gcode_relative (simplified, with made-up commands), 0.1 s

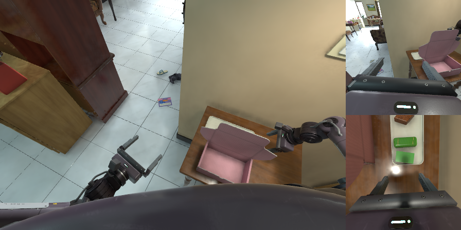R 372 -528 879, 23 21 -95, 87 -48 10, 84. L 351 62 1048, 70 -66 -25, -70 -71 -10, 110. Base. Camera 123 -11 1622, 54 -6 -84, -12 -99 0

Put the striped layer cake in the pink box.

T1 G91 G1 X10.8 Y8.8 Z-2.7 A0.6 B1.3 C-2.6 S84.0
